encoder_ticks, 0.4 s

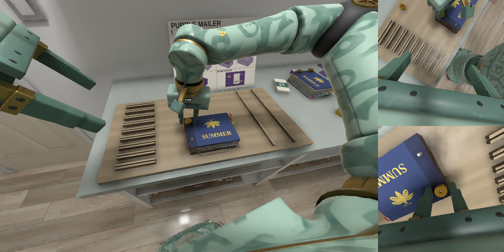R joints 123 36 -103 116 -108 96 -107, 465 -124 86, 1 3 -100, 42 91 3, 32. L joints 139 44 -89 119 149 -84 23, 415 68 266, 8 -46 -88, -99 -17 0, 110. Torso joints 196. Base. Head -21 51. Camera 203 -27 402, 58 -22 -78, -36 -93 0
3447,2459,879,3369,823,3145,835,32,3630,2543,1038,3403,3741,1089,2306,110,196,0,0,2048,1809,2631

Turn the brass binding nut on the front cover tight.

3478,2452,844,3367,859,3110,302,32,3630,2543,1038,3403,3741,1089,2306,110,196,0,0,2048,1810,2631
